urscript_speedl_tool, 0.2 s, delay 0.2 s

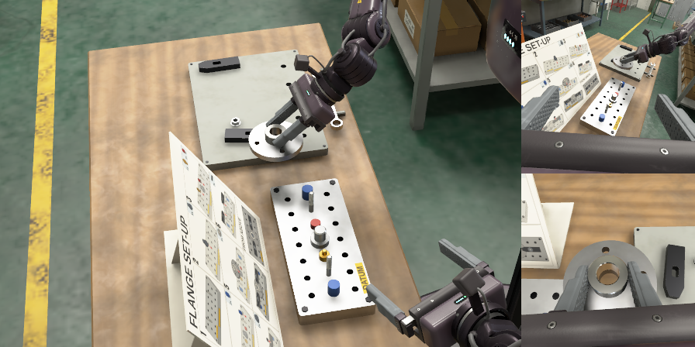R -7 1102 1205, -74 65 -19, -25 0 97, 43. L 170 868 668, -46 28 84, 85 -13 51, 110. Base. Camera 1208, -3 71 70, 100 4 0

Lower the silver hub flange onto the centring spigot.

speedl(in_tool([-0.016, -0.241, -0.027, -0.15, -0.02, 0.13]), a=5) # right
rq_move(177) # right
speedl(in_tool([0.000, 0.000, 0.000, 0.00, 0.00, 0.00]), a=5) # left
rq_move(0) # left
set_base([0.000, 0.000, 0.00])
